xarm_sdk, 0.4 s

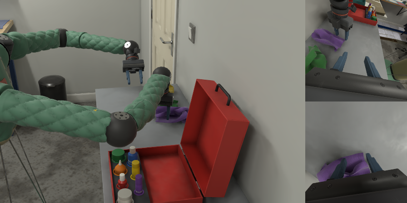R 818 46 30, 0 0 -100, -94 34 1, 59. L 719 233 140, 0 -82 -58, -100 0 0, 52. Base. Camera 532 -1376 831, 15 88 -45, 99 -17 1
right.set_servo_cartesian([817.6, 45.9, 30.1, 179.7, 0.0, -109.8])
right.set_gripper_position(456)
left.set_servo_cartesian([719.2, 233.3, 139.6, 179.7, -54.9, -89.7])
left.set_gripper_position(401)
base.move(0.0, 0.0, 0.0)

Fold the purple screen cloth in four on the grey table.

right.set_servo_cartesian([817.6, 45.7, 19.5, 179.7, 0.0, -109.8])
left.set_servo_cartesian([719.1, 233.4, 139.7, 179.7, -54.9, -89.7])
